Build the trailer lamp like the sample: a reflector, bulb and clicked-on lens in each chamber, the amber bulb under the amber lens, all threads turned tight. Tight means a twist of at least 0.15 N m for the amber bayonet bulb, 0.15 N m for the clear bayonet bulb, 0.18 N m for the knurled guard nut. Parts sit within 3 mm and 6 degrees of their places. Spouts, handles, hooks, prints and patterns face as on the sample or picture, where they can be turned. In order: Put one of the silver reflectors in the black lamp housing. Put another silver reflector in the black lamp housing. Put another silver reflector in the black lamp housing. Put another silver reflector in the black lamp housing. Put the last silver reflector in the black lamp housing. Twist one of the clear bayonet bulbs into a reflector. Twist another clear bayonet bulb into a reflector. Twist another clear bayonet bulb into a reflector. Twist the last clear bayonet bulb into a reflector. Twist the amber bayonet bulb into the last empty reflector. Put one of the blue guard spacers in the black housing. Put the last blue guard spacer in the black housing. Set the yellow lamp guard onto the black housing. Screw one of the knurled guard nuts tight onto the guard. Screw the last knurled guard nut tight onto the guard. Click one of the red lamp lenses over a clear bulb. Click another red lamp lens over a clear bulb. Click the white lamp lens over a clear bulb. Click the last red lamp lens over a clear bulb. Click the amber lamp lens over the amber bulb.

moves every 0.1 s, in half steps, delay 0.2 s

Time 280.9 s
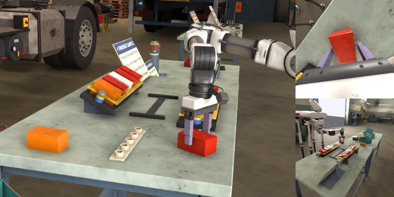C515 R535602520500600500433500426076e546537609

hold
hold
hold
hold
R500500500500500500490
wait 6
R500480502
R501460508
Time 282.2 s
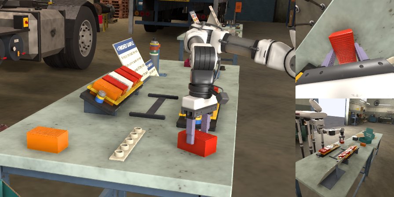C515 R535602520500600500433500426057e546537609

R506450537500494500500
R512448568500486500500
R514452588500482500500
R515458596502482500500
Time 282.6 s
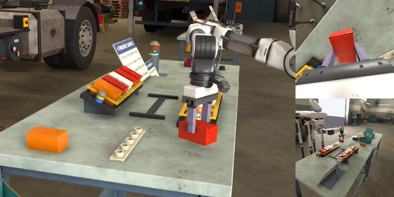C515 R536595523500600500434500425057e549534612

R512466600502480498500
R510474604500480498500
R508486608500482500500
R505494609502482500500
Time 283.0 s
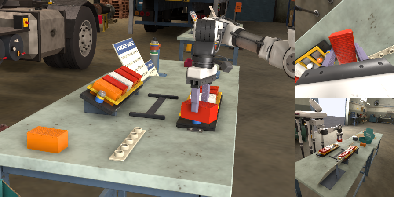C515 R539584546500600500447500415057e565532629

R508498608502482500500
R512498608502482500500e604510544
R517500609500482500500e615490536
R522498605500480498500
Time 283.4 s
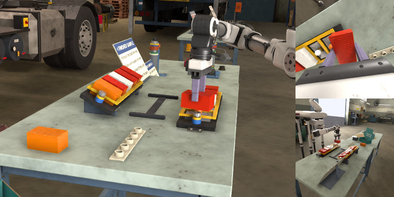C515 R541583567500600499457499410057e586537644

R525498596500482500500e605496518
R524498585502484500500e594482509
R521498565502488500500e570490504
R513500540500492500500e544502503
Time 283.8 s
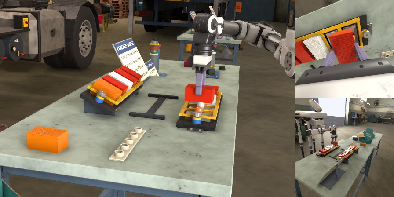C515 R546583589500600499470499404057e611537650

R506500519e518502500
R501500506e506500501
Re498502500
hold
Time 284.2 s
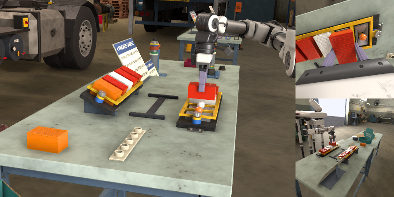C515 R549583599500600499477499403057e622536651

R500502500
R500510500
R498522500
R498530500
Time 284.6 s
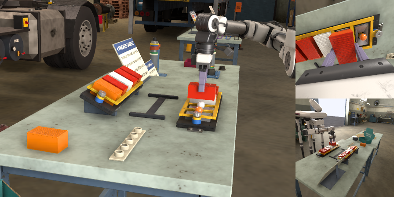C515 R549583599500600499477500403057e622537651

R500534500
R500536500502500500500
R500536500
R500532500
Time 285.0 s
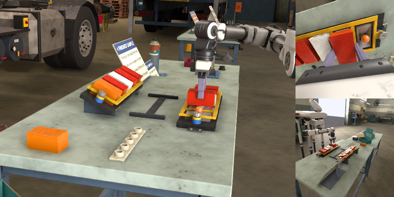C515 R549589599500600499477499403057e622540651

R500528500
R500524500
R500520500
R500524502
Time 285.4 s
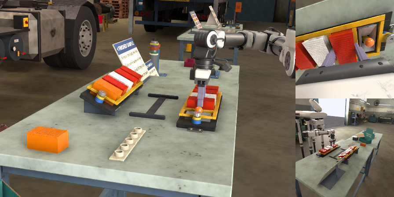C515 R549596599501600500477500403057e622543651

R500532502
hold
hold
R498522500
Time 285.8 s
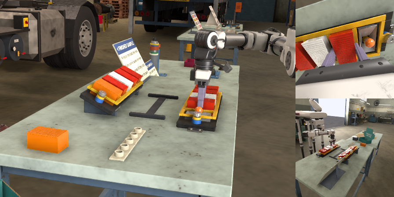C515 R549597599500600500477500403057e622544651

R500512500
R500504500
R500498500
hold
R500496500
